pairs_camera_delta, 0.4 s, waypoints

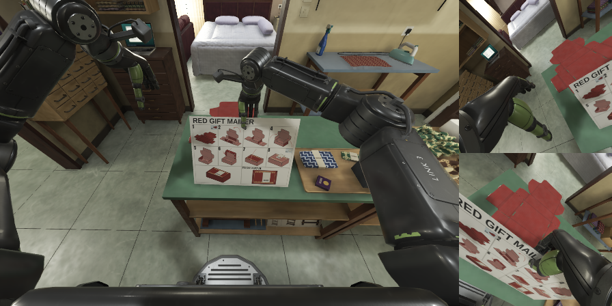R 53 -111 589, 0 87 49, -2 -49 87, 0, tips 15 39 124, 20 52 125, 4 52 124, -12 51 122, -28 52 109. L -244 -175 462, 0 66 75, 0 75 -66, 96, tips 15 12 123, 21 -106 124, 4 -106 125, -13 -107 122, -28 -104 102. Base. Head 0 49. Camera 1419, 0 -66 -75

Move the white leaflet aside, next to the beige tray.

R: position x=+0 y=-5 z=-7 rotation rx=+0.1 ry=+0.3 rz=+0.0 thumb thumb_x=+2 thumb_y=+18 thumb_z=-7 index index_x=+0 index_y=-9 index_z=-4 middle middle_x=+0 middle_y=-2 middle_z=-1 ring ring_x=+0 ring_y=-4 ring_z=-2 little little_x=+1 little_y=-2 little_z=-1 | L: position x=+0 y=+0 z=+0 | base forward=+0 left=+0 turn_left=+0.0
